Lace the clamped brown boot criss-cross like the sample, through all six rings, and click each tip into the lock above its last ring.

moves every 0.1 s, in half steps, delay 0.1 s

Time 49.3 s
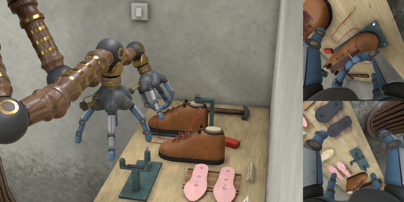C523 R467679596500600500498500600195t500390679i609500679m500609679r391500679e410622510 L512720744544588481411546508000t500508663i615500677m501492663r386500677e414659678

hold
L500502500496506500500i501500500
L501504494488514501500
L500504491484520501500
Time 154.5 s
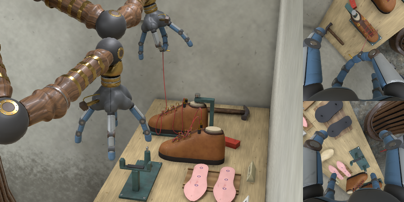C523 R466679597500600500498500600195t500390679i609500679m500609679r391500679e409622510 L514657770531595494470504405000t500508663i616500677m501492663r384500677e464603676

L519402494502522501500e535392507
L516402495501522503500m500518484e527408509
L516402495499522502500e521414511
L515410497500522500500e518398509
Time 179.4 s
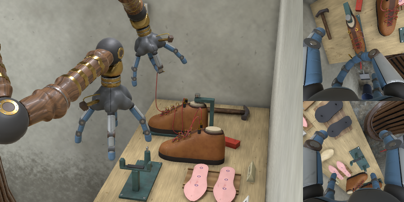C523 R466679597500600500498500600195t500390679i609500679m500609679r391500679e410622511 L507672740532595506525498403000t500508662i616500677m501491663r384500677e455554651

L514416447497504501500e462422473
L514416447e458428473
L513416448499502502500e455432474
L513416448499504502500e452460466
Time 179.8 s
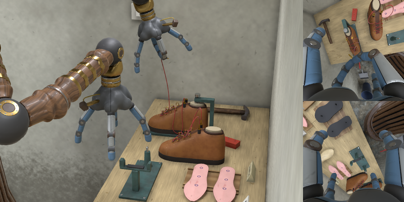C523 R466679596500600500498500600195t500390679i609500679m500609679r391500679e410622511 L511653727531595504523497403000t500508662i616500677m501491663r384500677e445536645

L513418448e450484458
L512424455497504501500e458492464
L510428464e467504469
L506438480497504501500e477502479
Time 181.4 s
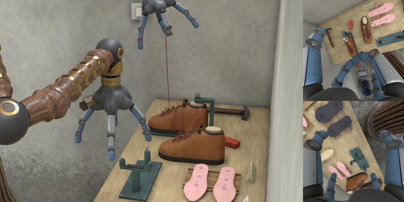C523 R466679597500600500498500600195t500390679i609500679m500609679r391500679e410622511 L514629715530595501519495402000t500508663i615500677m501491663r385500677e432531636

hold
L499536506494488499500
L500574509487476495500e534534513
L499586511483472493500t500494495m500510492e536534517
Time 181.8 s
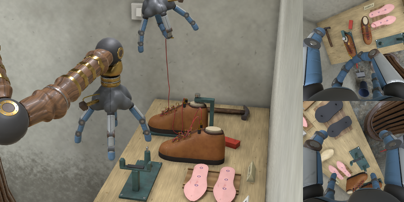C523 R466678596500600500498500600195t500390679i609500679m500609679r391500679e410622511 L515637716532595500528490404000t500508663i616500677m501491663r385500677e436535637

L497584510482470495500t500493494m500512491
L496584512482470495500t500492493m500513489
L497584510482472495500t500491493m500515488
L497584510484472496500t500490491m500517486e535544520
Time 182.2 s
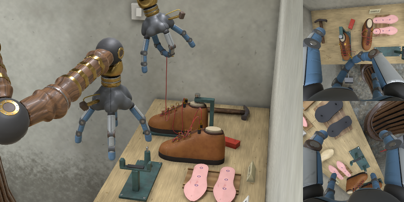C523 R467679597500600500498500600195t500390679i609500679m500609679r391500679e410622511 L515657718535593494548477415000t500508662i616500677m501491663r385500677e444544641

L497584510485470494500t500489491e535544527
L497584510483470493500m500517485
L499584511483472493500
L498582517485472494500
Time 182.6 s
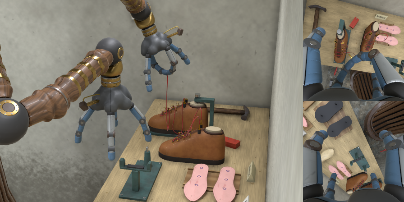C523 R466679597500600500498500600195t500390679i609500679m500609679r391500679e410622511 L515676719540591491565465432000t500508663i616500677m501491663r385500677e451555646

L498580526485472494500
L502578539487474491500
L504576552488474489500
L505574559488474489500e537566555
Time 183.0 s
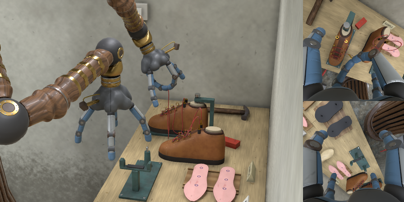C523 R466679596500600500498500600195t500390679i609500679m500609679r391500679e410622511 L517694727547588491575455452000t500508663i616500677m501491663r385500677e458569655

L507572560490474488500
L510564550492478489500e510582532
L513556536495486493500e499582520
L516546522497494496500
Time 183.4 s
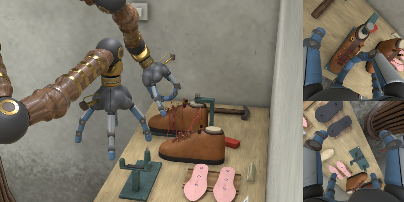C523 R467679597500600500498500600195t500390679i609500679m500609679r391500679e410622511 L520709738554584494578447468000t500508663i616500677m501491663r385500677e462585663

L517536511
L510520503
Lt500491493i499500501m500516487
Lt500492494m500514489r501500500
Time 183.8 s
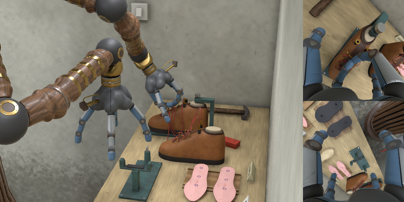C523 R467679597500600500498500600195t500390679i609500679m500609679r391500679e410622511 L522714739555583494578446468000t500508663i616500677m501491663r385500677e463589666

L496498503t500495496i498500501m500509493
Li499500500
L498500504500498500500
L502500505503494499500r499500500
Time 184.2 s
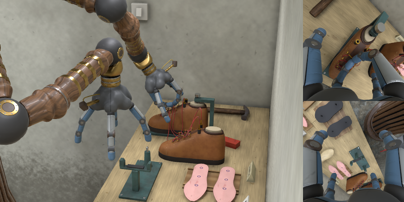C523 R466679596500600500498500600195t500390679i609500679m500609679r391500679e410622511 L522714739555583494578446469000t500508663i614500677m501491663r386500677e462589666

L504502509509488496500
L506504510514482494500
L506504510516478495500i501500500m500510492
L505502512517476493500t500494495m500512491
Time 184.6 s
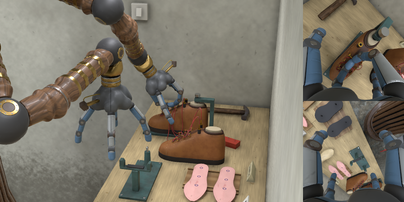C523 R466679596500600500498500600195t500390679i609500679m500609679r391500679e410622511 L524715742557582509580446474000t500508663i615500677m501491663r385500677e459591660

L506502514519476494500t500493494m500513489
L503500511513480496500t500491493m500515487
L502498505506490497500t500490492m500517486
Lt500491493m500515487
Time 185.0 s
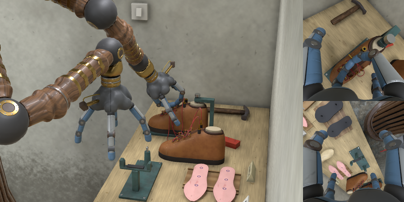C523 R466679596500600500498500600195t500390679i609500679m500609679r391500679e410622511 L525715744558578524582446480000t500508663i615500677m500491663r385500677e454592654

L498500504t500495496i499500500m500510492r501500500
Lt500494495m500512491
Lt500497498m500506496
Lt500499500i501500500m500500501r499500500
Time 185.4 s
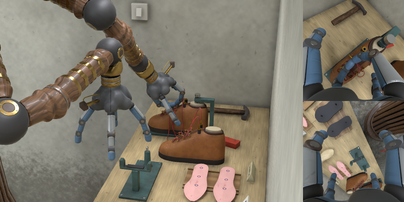C523 R466679596500600500498500600195t500390679i609500679m500609679r391500679e410622511 L525715744558578524581446480000t500508663i614500677m500492663r386500678e454593654

Lt500501500m500499500
Lt500504500i510500496m500496500r490500496
Lt500508500i519500490m500493500r483500491
Li519500489m500493500r483500490
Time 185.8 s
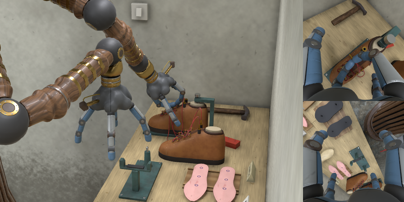C523 R466679596500600500498500600195t500390679i609500679m500609679r391500679e410622511 L525715744558578524582446480002t500511662i624500674m500489662r377500674e454593654

Lt500507500i515500490m500494500r485500490
Li511500491m500498500r487500490
Lt500501500i510500491r488500490
Lt500499500i508500493m500499501r491500493
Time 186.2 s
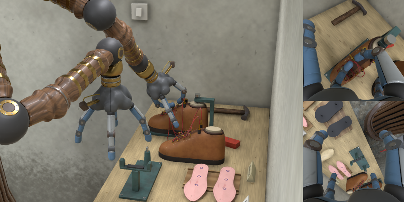C523 R466679597500600500498500600195t500390679i609500679m500609679r391500679e410622511 L525715744558578524581446480013t500517663i640500662m500485662r360500662e454593654

L496494503495504502500
L492486507485510503500i503500498r498500498
L493484514477514506500e546472558
L496490521474516507500e543492565
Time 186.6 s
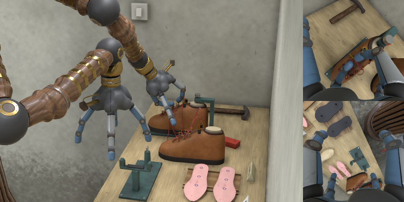C523 R466679596500600500498500600195t500390679i609500679m500609679r391500679e410622511 L524713745557581513582446480013t500516663i646500657m500484663r357500660e459589660

L498496526476516508500r495500496e537506567
L500502525477516506500r495500496e535510570
L504506518483512502500
L505512507492504503500
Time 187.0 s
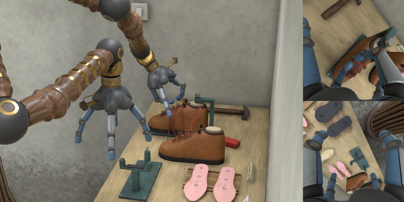C523 R467679597500600500498500600195t500390679i609500679m500609679r391500679e410622511 L525714749554584494582446479013t500516663i646500657m500484663r355500658e466591674

L507514499497502501500
L506512497
L503508499
L501504503
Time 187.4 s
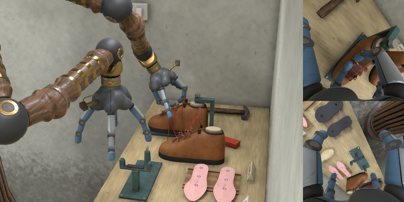C523 R466679596500600500498500600195t500390679i609500679m500609679r391500679e409622510 L527716748554584492582446479013t500516663i646500657m500484663r354500658e467592675

hold
hold
hold
Lt500495500m500505500
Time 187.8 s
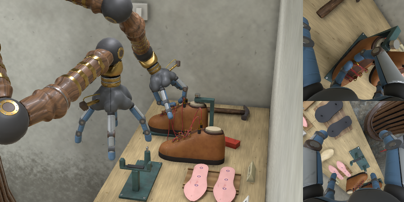C523 R467679597500600500498500600195t500390679i609500679m500609679r391500679e410622511 L527717748554584492582446479013t500516663i646500657m500484663r354500658e467592676

hold
Lt500495500m500505500
Lt500495500m500505499
Lt500495500m500505500
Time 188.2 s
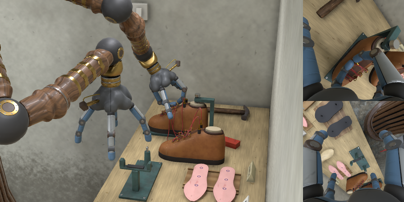C523 R466679596500600500498500600195t500390679i609500679m500609679r391500679e410622510 L527717748554584492582446479002t500510663i646500657m500489663r354500658e467592676

Lt500496500m500505500
Lt500495500m500506501
Lt500498499i499500501m500503498
Lt500496496i496500504m500506494r503500502
